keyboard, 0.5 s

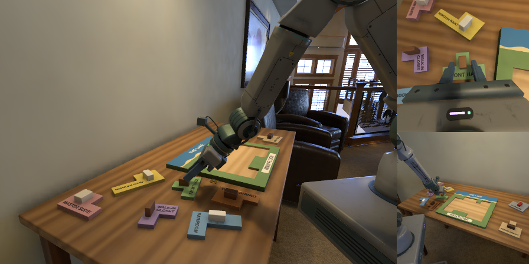R -22 295 572, -66 74 13, 19 0 98, 39. Camera 347, 0 27 96, 100 -1 0

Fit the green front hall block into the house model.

> a13 f16 w3
